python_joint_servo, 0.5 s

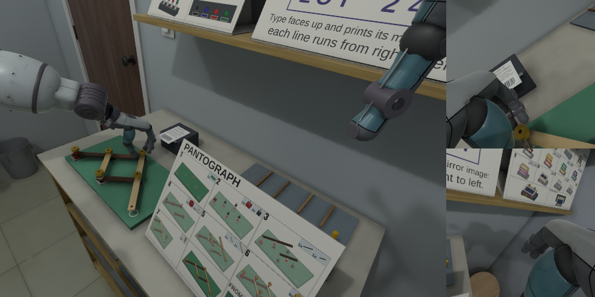R joints 149 38 -80 116 -92 116 -78, 590 -99 522, 0 -1 -100, 87 -50 0, 119, tips 21 -14 152, 30 130 154, 6 130 155. L joints 86 106 -81 119 58 -36 47, 511 617 68, 0 -1 -100, -97 -23 0, 27, tips 22 -34 153, 34 -82 154, 9 -82 154. Torso joints 433. Base. Camera 334 -136 609, 48 66 -58, 83 -56 6
right.servo_j([2.594, 0.664, -1.405, 2.033, -1.600, 2.017, -1.364])
right.gripper.move(0.119)
right.move_thumb(0.021, -0.014, 0.152)
right.move_index(0.030, 0.130, 0.154)
right.move_middle(0.006, 0.130, 0.155)
left.servo_j([1.497, 1.846, -1.422, 2.080, 1.019, -0.634, 0.818])
left.gripper.move(0.027)
left.move_thumb(0.022, -0.034, 0.153)
left.move_index(0.034, -0.082, 0.154)
left.move_middle(0.009, -0.082, 0.154)
torso.move(0.433)
base.move(0.000, 0.000, 0.000)

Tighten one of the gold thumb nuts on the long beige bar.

right.servo_j([2.593, 0.664, -1.406, 2.033, -1.601, 2.016, -1.364])
left.servo_j([1.544, 1.705, -1.404, 2.161, 0.763, -1.296, 1.739])
left.move_thumb(0.022, -0.035, 0.153)
left.move_index(0.034, -0.081, 0.154)
left.move_middle(0.009, -0.081, 0.154)
